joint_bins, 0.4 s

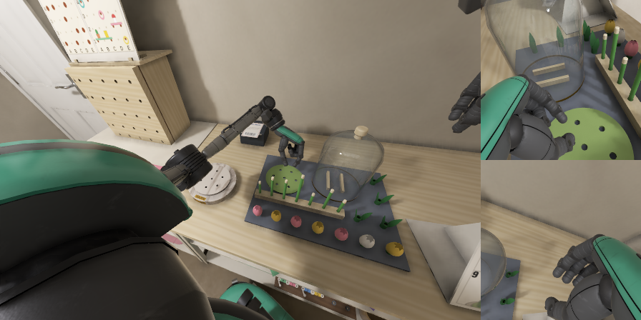R joints 98 28 -65 96 -122 97 -122, 565 -54 317, 0 0 -100, 100 0 0, 27, tips 15 27 124, 21 68 126, 4 68 125, -12 70 122, -28 72 109. L joints 51 35 -25 67 89 -95 -41, 523 224 72, -40 -24 -88, -46 89 -2, 6, tips 15 -32 124, 16 -62 125, 6 -44 74, -10 -40 66, -22 -39 59. Torso joints 227. Base. Head 42 38. Camera 127 58 501, 49 53 -70, 66 -74 -10

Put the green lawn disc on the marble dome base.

128 128 128 128 128 128 128 80 128 128 128 128 128 128 128 128 128 128 128 128 128 128 128 139 116 120 101 126 119 109 26 128 128 128 128 128 128 128 128 128 128 128 128 128 128 128 128 128 128 128 128 128
